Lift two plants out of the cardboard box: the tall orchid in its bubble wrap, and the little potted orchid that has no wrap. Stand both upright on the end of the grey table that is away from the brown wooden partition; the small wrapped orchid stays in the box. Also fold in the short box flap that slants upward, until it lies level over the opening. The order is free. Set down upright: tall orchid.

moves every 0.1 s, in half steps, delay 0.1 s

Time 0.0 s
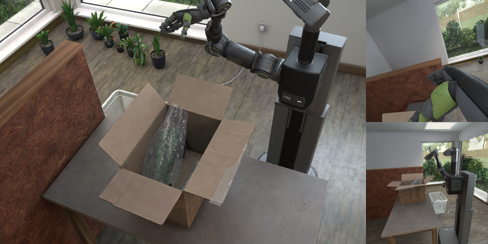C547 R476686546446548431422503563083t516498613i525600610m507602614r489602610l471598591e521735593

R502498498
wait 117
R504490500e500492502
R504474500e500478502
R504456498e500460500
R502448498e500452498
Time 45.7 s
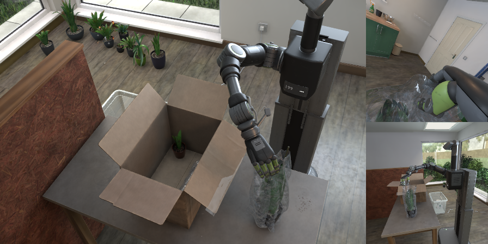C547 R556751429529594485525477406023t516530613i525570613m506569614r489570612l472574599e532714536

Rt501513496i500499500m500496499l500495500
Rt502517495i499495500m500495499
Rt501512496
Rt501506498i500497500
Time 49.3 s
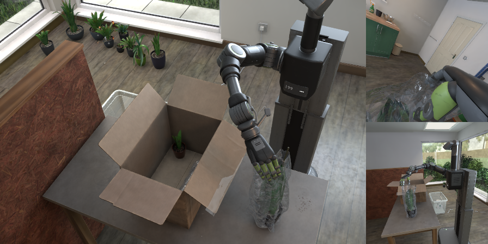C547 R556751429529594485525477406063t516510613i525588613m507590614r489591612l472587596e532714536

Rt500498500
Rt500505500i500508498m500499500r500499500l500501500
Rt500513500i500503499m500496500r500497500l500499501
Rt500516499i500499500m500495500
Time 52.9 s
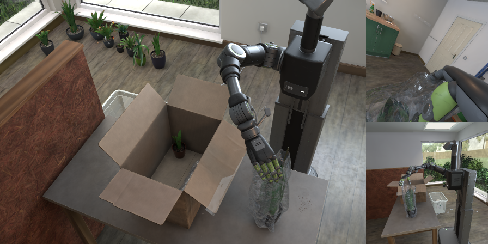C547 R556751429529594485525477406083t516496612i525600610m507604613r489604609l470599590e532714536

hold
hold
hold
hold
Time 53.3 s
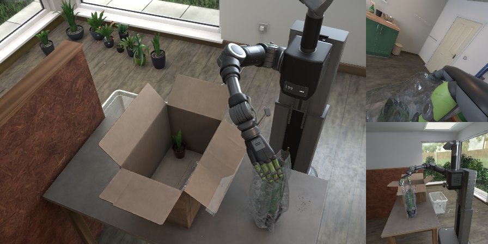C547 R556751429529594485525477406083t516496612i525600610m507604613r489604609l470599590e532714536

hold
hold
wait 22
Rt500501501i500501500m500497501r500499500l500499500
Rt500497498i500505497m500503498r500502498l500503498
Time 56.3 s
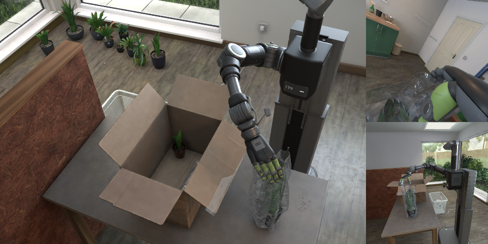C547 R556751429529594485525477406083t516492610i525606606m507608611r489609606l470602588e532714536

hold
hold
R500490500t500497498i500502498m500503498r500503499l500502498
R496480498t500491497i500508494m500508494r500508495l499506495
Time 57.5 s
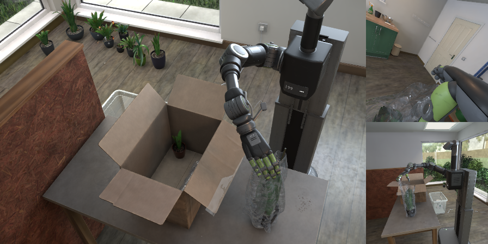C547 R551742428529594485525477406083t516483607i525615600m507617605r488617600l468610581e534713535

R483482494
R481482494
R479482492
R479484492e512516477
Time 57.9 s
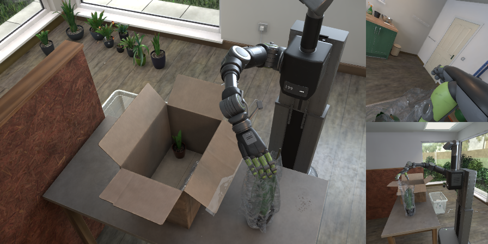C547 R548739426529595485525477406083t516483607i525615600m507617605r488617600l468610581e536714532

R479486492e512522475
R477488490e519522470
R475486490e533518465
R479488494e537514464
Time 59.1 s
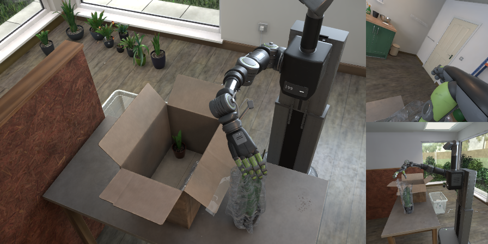C547 R540735423529595485525477406083t516483607i525615600m507617605r488617600l468610581e544720522

hold
hold
hold
hold
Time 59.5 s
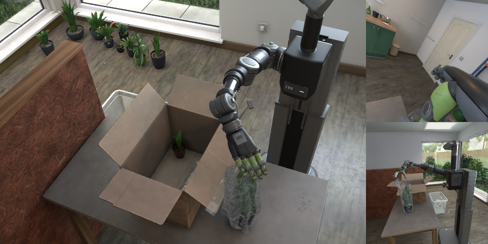C547 R540735423529595485525477406083t516483607i525615600m507617605r488617600l468610581e544720522

hold
hold
hold
hold
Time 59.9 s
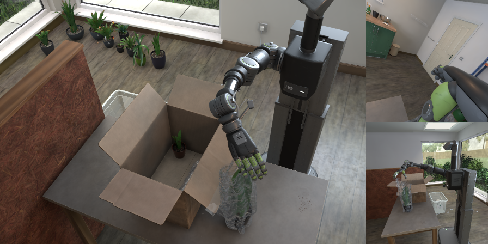C547 R540735423529595485525477406083t516483607i525615600m507617605r488617600l468610581e544720522

hold
hold
hold
hold
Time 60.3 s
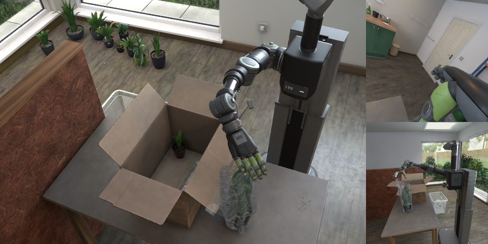C547 R540735423529595485525477406083t516483607i525615600m507617605r488617600l468610581e544720522

hold
hold
hold
hold
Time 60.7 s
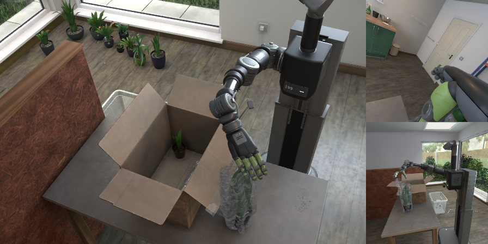C547 R540735423529595485525477406083t516483607i525615600m507617605r488617600l468610581e544720522

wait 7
R507482507
R509466513
R510456519
R510456525
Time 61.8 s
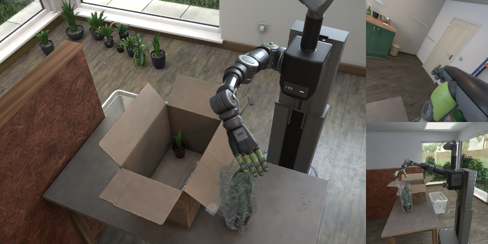C547 R540732424529595485525477406083t516483607i525615600m507617605r488617600l468610581e543718523

R513454533
R514452541
R515450555
R518446567
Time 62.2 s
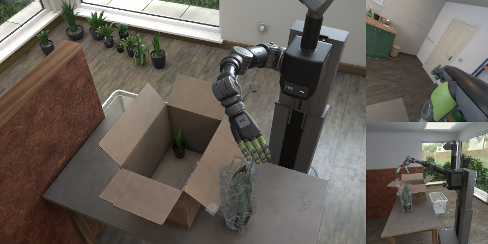C547 R542722431529595485525477406083t516483607i525615600m507617605r488617600l468610581e538713530

R519448571
R518454567
R515464551
R511476533502500500500
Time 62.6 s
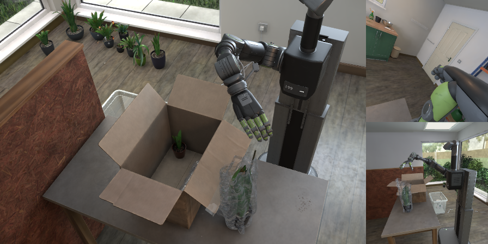C547 R545712445529594484524477406083t516483607i525615600m507617605r488617600l468610581e531707544

R507486515
hold
hold
R504500500
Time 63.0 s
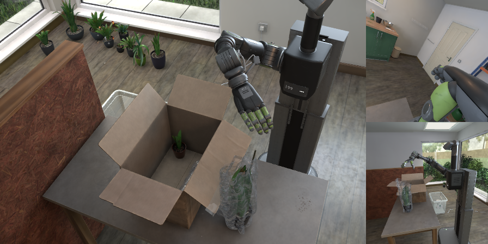C547 R546710448529595485524478406083t516483607i525615600m507617605r488617600l468610581e530705548

hold
hold
R502502502500498502500
R498506504499496508500
R493510507497492514500
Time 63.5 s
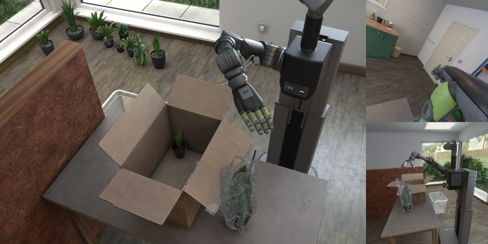C547 R546710448528595485525478406083t516483607i525615600m507617605r488617600l468610581e530706547

R487514509496488522500
R481518512497484528500
R475522514497480532500e501494506
R471526517498476538500
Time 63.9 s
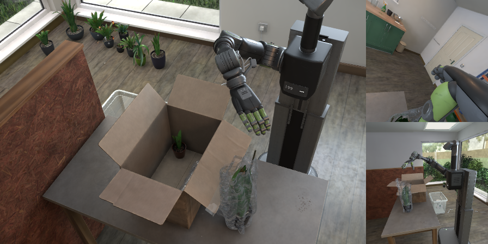C547 R542713450516597485535480408083t516483607i525615600m507617605r488617600l468610581e530706548

R465530517498472542500
R460532522499468548500
R454534524499464552500
R448532527501460554500
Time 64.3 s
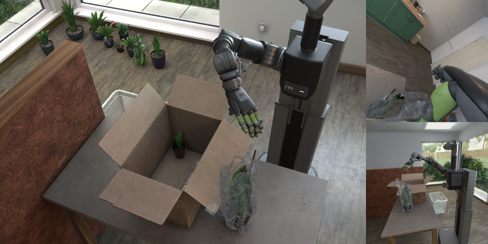C547 R533720454487598483559494419083t516483607i525615600m507617605r488617600l468610581e529706550

R445532529503454558500e497496512
R441532532506450560500e497494514
R441528534510446559500
R439528536514442561500
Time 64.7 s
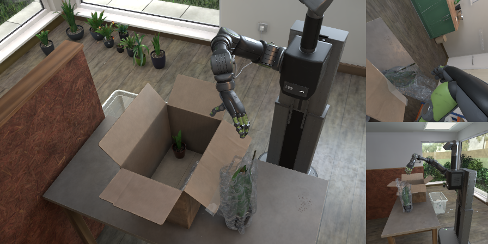C547 R521726459459588477577520439083t516483607i525615600m507617605r488617600l468610581e528705553

R435526536518438561500
R435524538520436558500
R437520540525432556500e496498516
R441518540529430553500e498496516
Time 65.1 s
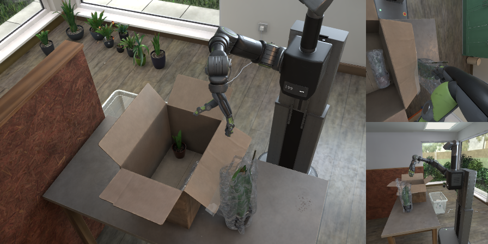C547 R506732467437567461577562483083t516483607i525615600m507617605r488617600l468610581e526706556

R443516540533428551500e498498516
R445518539537428547500
R448516541540426542500
R454514541542428538500
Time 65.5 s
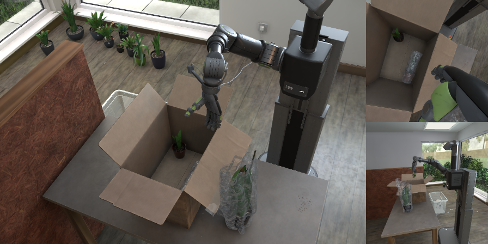C547 R494736474440557444547582533083t516483607i525615600m507617605r489617600l468610581e525706560

R460516542545428534500
R466516541547430530500
R468516541548432524500
R472516541550434519500
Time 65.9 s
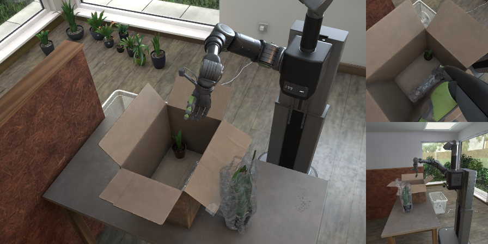C547 R485739483457564437502571571083t516483607i525615600m507617605r489617600l468610581e524707563

R476516540550438515500
R480516540549442511500
R482514540547446508500
R486514540547450506500
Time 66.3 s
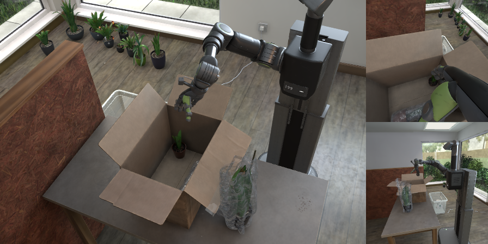C547 R481743490473580445467546583083t516483607i525615600m507617605r489617600l468610581e523708566

R489512537545454504500
R491512535540458500500
R491510533536464499500
R493508531534468499500
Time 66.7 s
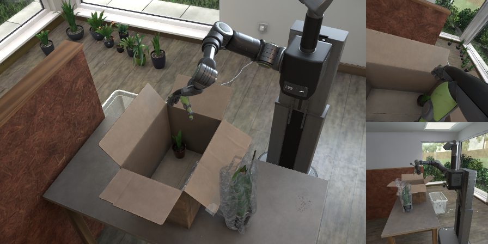C547 R478746498487593466439519577083t516483607i525615600m507617605r489617600l468610581e523709569

R495506529530472499500
R498506524526476498500
R500504520520482496500
R499502514516486498500
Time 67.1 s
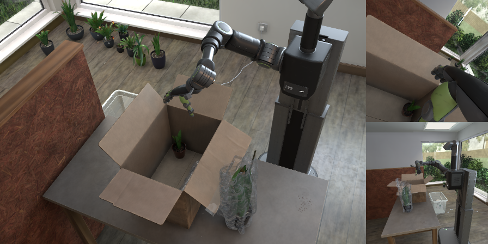C547 R477749505494599486423504564083t516483607i525615600m507617605r489617600l468610581e522709570

R501500510512492499500
R503500506506496499500
R502500502502498500500
hold
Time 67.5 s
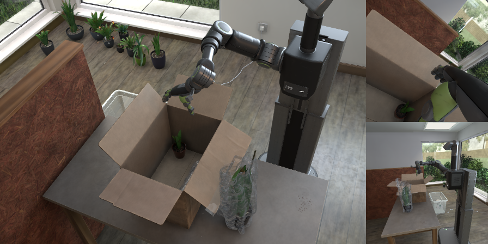C547 R476749507495600492420501560083t516483607i525615600m507617605r489617600l468610581e522709571

hold
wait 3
R504498498
hold
hold
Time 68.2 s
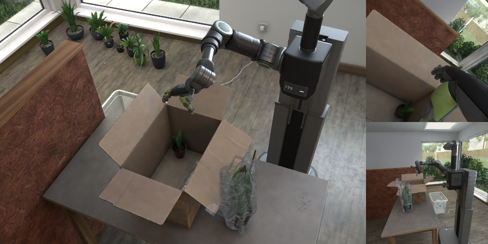C547 R476749507495600493420501560083t516483607i525615600m507617605r489617600l468610581e522709571

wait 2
Rt500501501i500498503m500499501
Rt500506503i500493506m500495504r500497503l500499501
Rt500512506i500488509m500491507r500492506l501496504
Rt500513505i500488506m500489507r500490507l502494505
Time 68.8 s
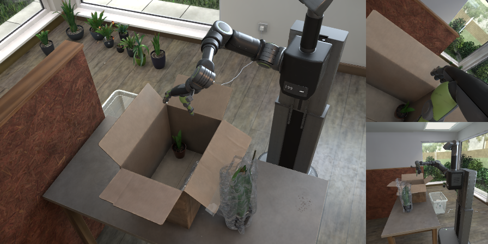C547 R476749507495600493420501560083t516486609i525611604m507614607r489616602l468609582e522709571

Ri500491504m500490505r500489506l502493506
Ri500496502m500493503r500494503
Rr500495502l501496503
Rl501496503
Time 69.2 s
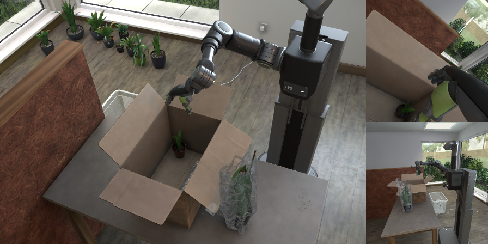C547 R476749507495600492420501560083t516497613i525601609m507603614r489605609l470602588e522709571

R502504502502500500500t500505500i500496501m500494500r500489503l501494504
R499520506508498497500t500510500i500491502m500489500r500489502l501492505
R495542513516494495500t500512500i500490503m500489500l501492504e490518497
R492564519524490494500t500505500m500494500r500495500l501496502
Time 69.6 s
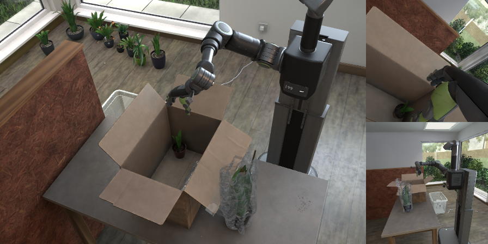C547 R476752508496600496419500559073t516505613i525595611m507594614r489593611l471594593e522709570

R490580523529488491500t500504500i500496501m500497500r500497500
R490590525531488491500t500505500i500503499m500497500l500498501
R490594525533486489500t501500500i500503499m500499500l500499500
R491596527535486489500t500502500i500501500m500499500l500498501
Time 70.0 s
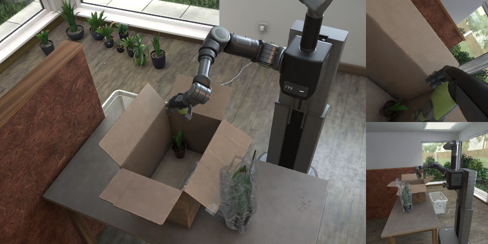C547 R473768513502599516415494552063t516511613i525592612m507589614r489590611l472590595e520714568

R491596527535486489500t500508500i500495501m500498500
R491596527533488491500t501515499i500492502m500496500
R490590525527488491500t500498500i500501500m500501500
R494578521522490494500t500495500i500501500m500501500r500498500l500499500
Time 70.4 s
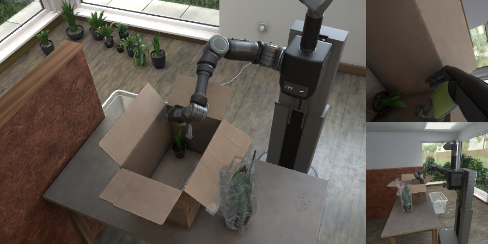C547 R471788519507592540409489541051t517520613i525587613m507586614r489590611l472589595e518719561

R498568516514494497500t499491500m500503500r500499500l500501500
R499558512508496499500t500496500r500501500l500501500
R499552510504498500500r500501500
R501550510t500499500
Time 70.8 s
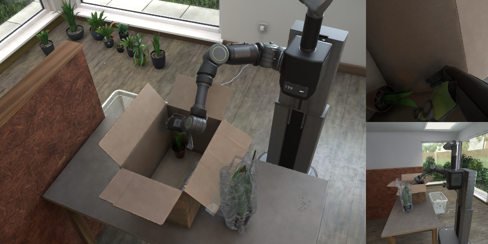C547 R470802522508587548407488536061t516512613i525589613m507589614r489589611l472589595e518725556

R501550508500500500500
R501552508
R501552508
R503546508
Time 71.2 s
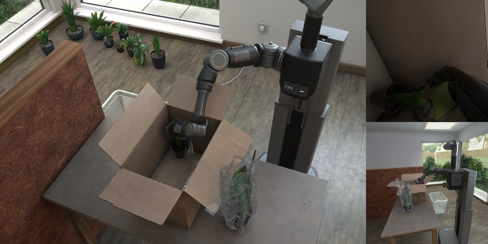C547 R470813524508587549407488536062t516511613i525589613m507589614r489590611l472588595e518730553

R503534506
R502518502
hold
hold
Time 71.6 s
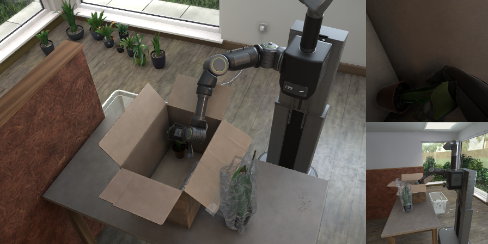C547 R469819525508587549407488536062t516511613i525589613m507589614r489590611l472588595e518734551

R502496502t500501500i500499500m500498500r500499500l500499500
Rt500505500i500495501m500495500r500495500l500496502
Ri500496500m500495500l500495502
Rt500505500m500495500r500495500l500495501
Rt500504500i500498500m500495500r500495500
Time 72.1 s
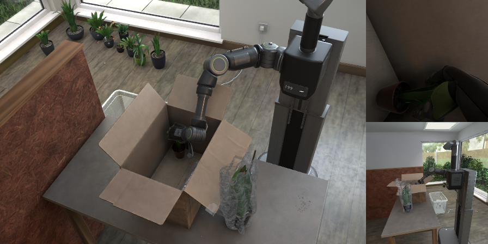C547 R469819525508587549407488536056t516513613i525586613m507586614r489587611l472585597e518734551

Rt500504500i500502500m500495500r500495500l500498501
Rt500504500m500495500r500495500l500501500
Rt500504500i500501500m500495500r500495500
Rt500504500m500495500r500495500l500498500
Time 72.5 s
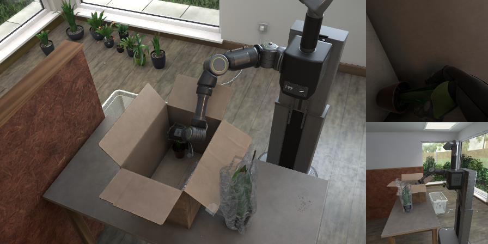C547 R469819525508587549407488536048t516519613i525586613m507580614r489580611l472581598e518734551

Rt500504500m500495500r500495500
Rt500499500m500501500r500495500l500499500
Rm500501500r500495500l500502500
Rr500495500
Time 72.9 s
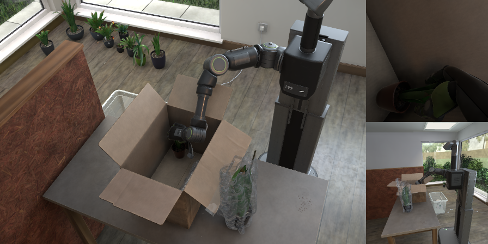C547 R469819525508587549407488536045t516520614i525586613m507576614r489574611l472579598e518734551

Rt500503500i500503500m500499500r500506500l500499501
Rt501508499i500501500m500498500
Rt501509499
Ri500498500m500497499r500502500l500498500
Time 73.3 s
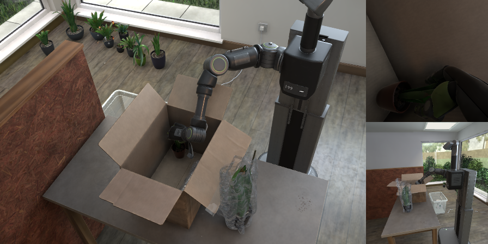C547 R469819525508587549407488536045t516521613i525588613m507577614r489576611l472580598e518734551

Rt500506499m500495499r500499500
Ri500499500
hold
hold
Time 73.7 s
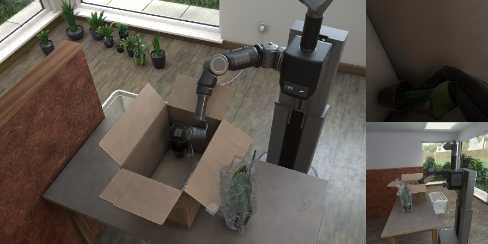C547 R469819525508587549407488536042t517523613i525586613m507577614r489577611l472578598e518734551

R504476496
R503456494
R503438492
R505434491
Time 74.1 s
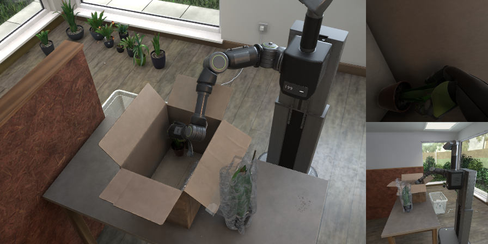C547 R469815524508587549407488536042t517523613i525586613m507577614r489577611l472578598e518732552

R505430489
R507430489500498500500
R511430487500496500500
R517428484500492500500
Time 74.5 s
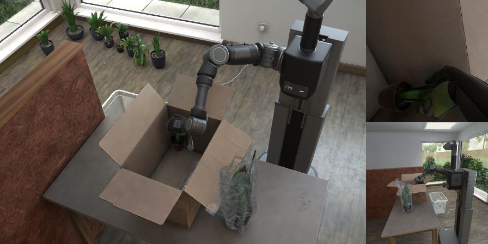C547 R470800522507587549407488535042t517523613i525586613m507577614r489577611l472578598e518726555

R526418477500484500500
R535406471500476500500
R543398466500472500500e511460529
R545396464500470500500e512462525
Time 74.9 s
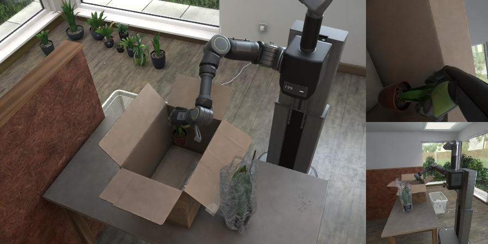C547 R474786518502587549404488526042t517523613i525586613m507577614r489577611l472578598e519718559

R545396462500470500500e514464523
R545398464500470500500
R547398461500468500500
R545398464500470500500
